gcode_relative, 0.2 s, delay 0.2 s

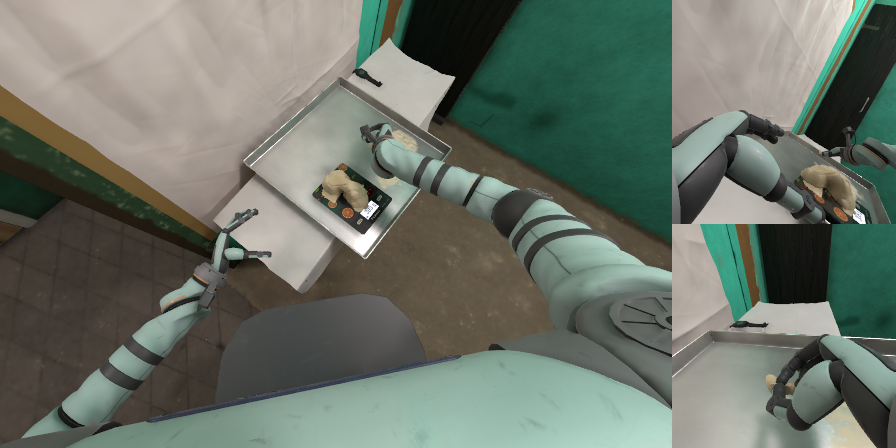R 672 -214 617, 61 43 -66, 56 -83 -2, 0, tips 15 31 91, 17 42 92, 5 37 57. L 376 104 691, 23 -96 -18, -96 -19 -20, 81, tips 13 10 103, 18 -89 104, 3 -89 105. Camera 199 -12 1211, 32 -10 -94, -16 -99 5

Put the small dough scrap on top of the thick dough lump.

T1 G91 G1 X-24.7 Y19.8 Z15.4 A-2.0 B-1.7 C4.6 S0.4
